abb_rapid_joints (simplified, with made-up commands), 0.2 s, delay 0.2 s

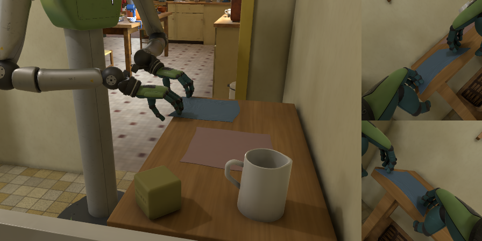R joints 8 27 -43 103 21 -28 4, 476 -16 784, 33 29 -90, 67 60 44, 48, tips 15 18 124, 21 80 126, 4 81 125, -12 80 122, -27 81 109. L joints -5 32 -53 119 -48 -73 81, 392 145 784, 43 10 -90, -88 -20 -44, 48, tips 16 -17 124, 21 -79 125, 4 -81 125, -12 -79 122, -28 -81 109. Camera 1149 -761 1183, -59 71 -39, 77 64 0
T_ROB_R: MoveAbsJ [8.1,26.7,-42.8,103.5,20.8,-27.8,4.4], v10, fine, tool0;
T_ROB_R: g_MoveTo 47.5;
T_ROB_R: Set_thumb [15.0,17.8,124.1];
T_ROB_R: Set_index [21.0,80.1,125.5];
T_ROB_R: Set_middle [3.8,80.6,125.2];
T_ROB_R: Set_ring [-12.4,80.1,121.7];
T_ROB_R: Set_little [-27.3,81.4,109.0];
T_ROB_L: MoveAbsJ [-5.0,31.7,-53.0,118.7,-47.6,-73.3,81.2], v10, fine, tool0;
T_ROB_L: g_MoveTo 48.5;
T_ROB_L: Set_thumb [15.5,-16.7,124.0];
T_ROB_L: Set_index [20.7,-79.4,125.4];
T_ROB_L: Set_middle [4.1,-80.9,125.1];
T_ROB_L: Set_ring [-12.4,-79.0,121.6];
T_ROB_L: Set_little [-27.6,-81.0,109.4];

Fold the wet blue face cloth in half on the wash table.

T_ROB_R: MoveAbsJ [6.3,26.3,-42.5,100.5,20.1,-18.0,3.3], v60, fine, tool0;
T_ROB_R: g_MoveTo 38.3;
T_ROB_R: Set_thumb [15.1,21.4,124.1];
T_ROB_R: Set_index [21.0,72.6,125.6];
T_ROB_R: Set_middle [3.8,73.7,125.2];
T_ROB_R: Set_ring [-12.4,73.4,121.7];
T_ROB_R: Set_little [-27.3,75.5,109.0];
T_ROB_L: MoveAbsJ [-6.0,31.3,-54.0,115.5,-56.4,-71.2,86.9], v80, fine, tool0;
T_ROB_L: g_MoveTo 30.4;
T_ROB_L: Set_thumb [15.4,-31.7,122.0];
T_ROB_L: Set_index [20.7,-69.6,124.4];
T_ROB_L: Set_middle [4.1,-75.5,124.0];
T_ROB_L: Set_ring [-12.4,-73.3,121.6];
T_ROB_L: Set_little [-27.6,-75.5,109.4];
